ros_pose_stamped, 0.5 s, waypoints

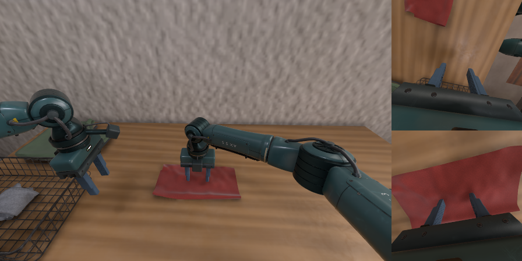R 534 -6 825, 1 -1 -100, -6 -100 0, 59. L 407 250 962, 0 -10 -99, -100 0 0, 50. Base. Head 0 34. Camera 118 0 1316, 83 0 -56, 0 -100 0
right_pose: {position: {x: 0.5338, y: -0.0064, z: 0.8254}, orientation: {x: 1.000, y: -0.029, z: 0.004, w: 0.002}}
right_gripper: {position: 0.0585}
left_pose: {position: {x: 0.4071, y: 0.2497, z: 0.9619}, orientation: {x: 0.708, y: -0.705, z: 0.037, w: 0.036}}
left_gripper: {position: 0.0503}
base: {forward: 0.0000, left: 0.0000, turn_left: 0.000}
head: {pan: 0.002, tilt: 0.600}

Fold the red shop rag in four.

right_pose: {position: {x: 0.5337, y: -0.0064, z: 0.8142}, orientation: {x: 1.000, y: -0.029, z: 0.005, w: 0.002}}
left_pose: {position: {x: 0.4070, y: 0.2497, z: 0.9618}, orientation: {x: 0.708, y: -0.705, z: 0.037, w: 0.036}}
base: {forward: -0.0002, left: 0.0001, turn_left: 0.000}
